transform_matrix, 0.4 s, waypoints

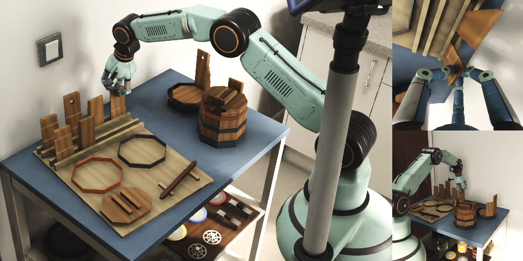R 716 60 131, 28 -4 -96, 95 -12 28, 5, tips 0 -14 145, 5 6 143, -6 7 143. Base. Camera -325 1044 1079, 47 -64 -61, -77 -63 7
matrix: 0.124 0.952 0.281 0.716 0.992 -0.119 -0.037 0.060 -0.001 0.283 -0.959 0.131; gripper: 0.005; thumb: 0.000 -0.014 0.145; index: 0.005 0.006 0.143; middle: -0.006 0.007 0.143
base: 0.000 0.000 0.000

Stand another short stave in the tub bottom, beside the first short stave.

matrix: 0.116 0.939 0.325 0.699 0.993 -0.108 -0.042 0.037 -0.004 0.328 -0.945 0.171; gripper: 0.000; thumb: 0.000 0.003 0.137; index: -0.010 -0.006 0.131; middle: 0.010 -0.005 0.131
